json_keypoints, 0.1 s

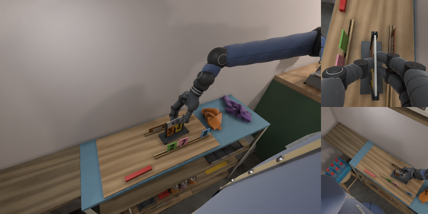R 575 -82 134, 3 50 -86, 100 4 6, 0, tips 0 -10 176, 15 10 178, -15 11 177. Camera 133 195 701, 68 -29 -68, -40 -91 -1
{"arm": {"points": [571.2, -142.7, 237.1, 564.8, -82.6, 132.9, 584.7, -81.8, 134.1], "thumb": [0.0, -10.0, 176.2], "index": [15.2, 9.7, 178.0], "middle": [-15.2, 10.6, 177.4]}}

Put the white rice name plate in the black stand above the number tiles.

{"arm": {"points": [571.3, -142.5, 235.9, 564.8, -82.5, 131.6, 584.7, -81.7, 132.8], "thumb": [0.0, -11.8, 176.3], "index": [15.2, 11.4, 178.0], "middle": [-15.2, 12.3, 177.5]}}
